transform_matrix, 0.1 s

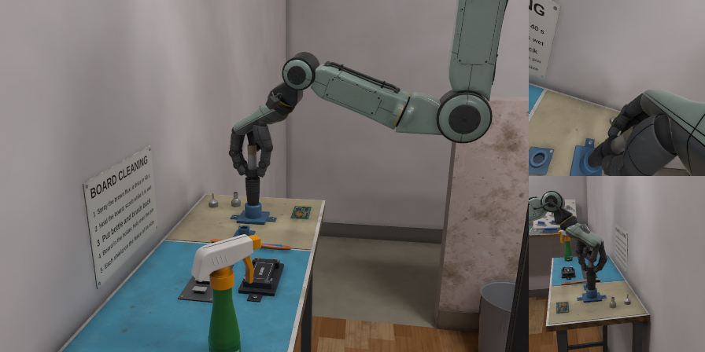R 531 69 131, -1 2 -100, 99 -13 -2, 28, tips 19 32 149, 31 79 150, 8 79 150, -14 51 68. Camera -5 1041 457, 44 -85 -30, -89 -46 -2
matrix: 0.129 0.992 -0.013 0.531 0.991 -0.129 0.023 0.069 0.021 -0.016 -1.000 0.131; gripper: 0.028; thumb: 0.019 0.032 0.149; index: 0.031 0.079 0.150; middle: 0.008 0.079 0.150; ring: -0.014 0.051 0.068

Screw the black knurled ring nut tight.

matrix: 0.382 0.924 -0.005 0.531 0.924 -0.382 0.021 0.069 0.018 -0.012 -1.000 0.130; gripper: 0.013; thumb: 0.021 0.041 0.147; index: 0.030 0.075 0.149; middle: 0.008 0.074 0.148
